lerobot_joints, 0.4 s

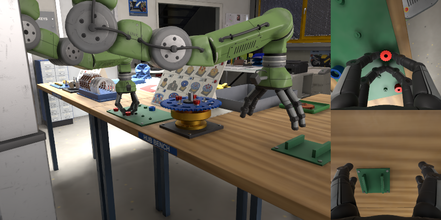R joints 28 -15 77 43 131 132 22, 459 -402 961, 0 -1 -100, 16 99 -1, 126, tips 19 -81 143, 18 80 143, -18 81 143, -18 -81 143. L joints 11 -23 80 33 36 -110 -5, 473 273 875, -1 -1 -100, -87 49 0, 20, tips 18 18 146, 18 -19 146, -18 -5 145, -18 6 145. Torso joints 791. Base. Camera -272 -695 1183, 70 67 -25, 69 -72 -3
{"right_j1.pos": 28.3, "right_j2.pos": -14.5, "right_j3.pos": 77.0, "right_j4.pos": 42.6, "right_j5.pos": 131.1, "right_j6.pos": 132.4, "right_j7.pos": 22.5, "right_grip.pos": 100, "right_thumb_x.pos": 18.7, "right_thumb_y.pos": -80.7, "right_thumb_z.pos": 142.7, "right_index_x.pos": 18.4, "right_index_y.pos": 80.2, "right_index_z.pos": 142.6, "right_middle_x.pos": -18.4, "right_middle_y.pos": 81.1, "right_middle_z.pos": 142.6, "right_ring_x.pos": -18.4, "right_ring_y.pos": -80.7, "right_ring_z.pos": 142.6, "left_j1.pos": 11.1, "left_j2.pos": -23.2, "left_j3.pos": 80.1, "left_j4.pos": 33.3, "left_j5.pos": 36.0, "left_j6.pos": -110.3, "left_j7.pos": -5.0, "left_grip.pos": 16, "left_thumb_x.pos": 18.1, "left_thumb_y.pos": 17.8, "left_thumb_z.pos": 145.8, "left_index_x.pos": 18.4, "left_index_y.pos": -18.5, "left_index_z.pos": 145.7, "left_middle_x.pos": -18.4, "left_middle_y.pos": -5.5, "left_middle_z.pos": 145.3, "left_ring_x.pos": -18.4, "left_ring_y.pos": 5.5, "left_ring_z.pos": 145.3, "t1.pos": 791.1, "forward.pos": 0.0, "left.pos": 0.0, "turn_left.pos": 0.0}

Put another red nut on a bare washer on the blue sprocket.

{"right_j1.pos": 28.3, "right_j2.pos": -14.5, "right_j3.pos": 77.0, "right_j4.pos": 42.6, "right_j5.pos": 131.2, "right_j6.pos": 132.4, "right_j7.pos": 22.5, "right_grip.pos": 100, "right_thumb_x.pos": 18.7, "right_thumb_y.pos": -81.2, "right_thumb_z.pos": 142.8, "right_index_x.pos": 18.4, "right_index_y.pos": 80.9, "right_index_z.pos": 142.4, "right_middle_x.pos": -18.4, "right_middle_y.pos": 80.7, "right_middle_z.pos": 142.6, "right_ring_x.pos": -18.4, "right_ring_y.pos": -80.5, "right_ring_z.pos": 143.1, "left_j1.pos": 3.0, "left_j2.pos": -30.3, "left_j3.pos": 93.3, "left_j4.pos": 31.4, "left_j5.pos": 38.9, "left_j6.pos": -115.9, "left_j7.pos": 25.7, "left_grip.pos": 4, "left_thumb_x.pos": 18.1, "left_thumb_y.pos": 7.7, "left_thumb_z.pos": 142.3, "left_index_x.pos": 18.4, "left_index_y.pos": -3.6, "left_index_z.pos": 140.6, "left_middle_x.pos": -18.4, "left_middle_y.pos": 7.7, "left_middle_z.pos": 139.0, "left_ring_x.pos": -18.4, "left_ring_y.pos": -7.6, "left_ring_z.pos": 138.9, "t1.pos": 791.1, "forward.pos": 0.0, "left.pos": 0.0, "turn_left.pos": 0.0}
